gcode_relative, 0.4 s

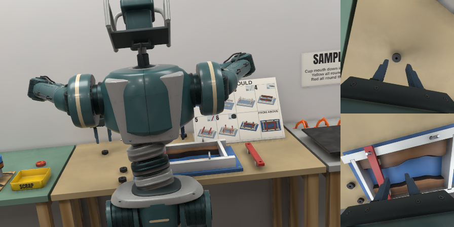R 314 -94 1016, 0 0 -100, 0 -100 0, 40. L 509 240 973, -1 0 -100, 26 -97 0, 47. Base. Camera -1257 -45 1550, 96 -2 -26, -4 -99 -9

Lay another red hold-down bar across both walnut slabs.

T1 G91 G1 X-5.8 Y-111.5 Z0.7 A0.3 B-0.1 C-0.5 S40.3
